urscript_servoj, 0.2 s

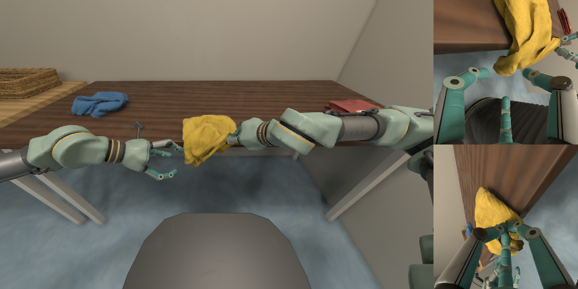R joints 101 41 -89 136 -155 84 80, 508 -64 831, 71 39 -59, -68 17 -71, 1, tips 0 -3 146, 6 6 148, -12 7 144. L joints 88 69 -85 134 -108 45 -12, 447 146 784, 42 -69 -59, 16 -58 80, 67, tips 0 42 147, 36 -21 147, -36 -21 147. Torso joints 88. Base. Head 0 40. Camera 109 1 1132, 76 0 -65, 0 -100 0
servoj([1.7567, 0.7194, -1.5569, 2.3670, -2.6979, 1.4601, 1.3885]) # right
rq_move(254) # right
set_thumb([0.000, -0.003, 0.146]) # right
set_index([0.006, 0.006, 0.148]) # right
set_middle([-0.012, 0.007, 0.144]) # right
servoj([1.5356, 1.2037, -1.4812, 2.3317, -1.8784, 0.7922, -0.2134]) # left
rq_move(134) # left
set_thumb([0.000, 0.042, 0.147]) # left
set_index([0.036, -0.021, 0.147]) # left
set_middle([-0.036, -0.021, 0.147]) # left
set_torso([0.088])
set_base([0.000, 0.000, 0.0000])
set_head([0.0005, 0.6994])

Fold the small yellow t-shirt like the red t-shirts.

rq_move(176) # right
set_thumb([0.000, 0.028, 0.122]) # right
set_index([-0.032, -0.018, 0.107]) # right
set_middle([0.022, -0.013, 0.115]) # right
servoj([1.5017, 1.2132, -1.5031, 2.3167, -1.8394, 0.7333, -0.3944]) # left
set_thumb([0.000, 0.042, 0.146]) # left
set_index([0.035, -0.020, 0.147]) # left
set_middle([-0.037, -0.021, 0.146]) # left
